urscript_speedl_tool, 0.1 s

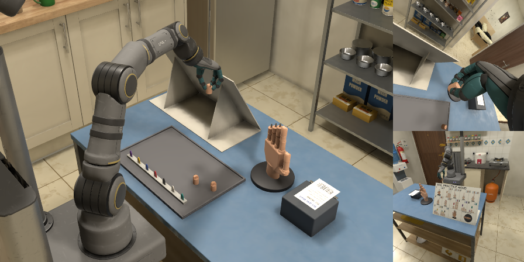R 34 835 1359, -1 100 -1, 97 1 25, 10, tips 12 28 104, 21 49 105, 4 52 105. Base. Camera 1111, 0 59 80, 100 0 0

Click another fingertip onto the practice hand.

speedl(in_tool([-0.152, 0.158, -0.060, -0.02, -0.01, -0.63]), a=5)
rq_move(255)
set_thumb([0.000, 0.000, 0.000])
set_index([0.000, 0.000, 0.000])
set_middle([0.000, 0.000, 0.000])
set_base([0.000, 0.000, 0.00])
